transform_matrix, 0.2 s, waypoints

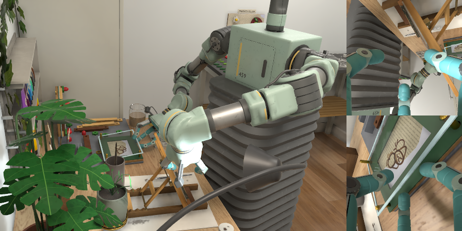R 386 -301 46, 80 -12 -59, -57 17 -81, 41, tips 0 -25 146, 32 13 147, -22 12 146. L 506 156 235, -49 -45 -75, 87 -35 -36, 61, tips 0 39 147, 33 -19 146, -33 -19 146. Base. Camera 1058 807 763, -55 -72 -42, -81 58 6
right matrix: -0.198 -0.567 0.800 0.386 -0.978 0.171 -0.121 -0.301 -0.069 -0.806 -0.588 0.046; gripper: 0.041; thumb: 0.000 -0.025 0.146; index: 0.032 0.013 0.147; middle: -0.022 0.012 0.146
left matrix: 0.095 0.867 -0.489 0.506 0.822 -0.345 -0.453 0.156 -0.562 -0.359 -0.745 0.235; gripper: 0.061; thumb: 0.000 0.039 0.147; index: 0.033 -0.019 0.146; middle: -0.033 -0.019 0.146
base: 0.000 0.000 0.000

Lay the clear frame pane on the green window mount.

right matrix: -0.228 -0.725 0.650 0.378 -0.970 0.227 -0.087 -0.298 -0.084 -0.651 -0.755 0.046; index: 0.027 0.022 0.148
left matrix: 0.095 0.867 -0.489 0.506 0.821 -0.346 -0.454 0.156 -0.562 -0.359 -0.745 0.235; middle: -0.034 -0.020 0.146
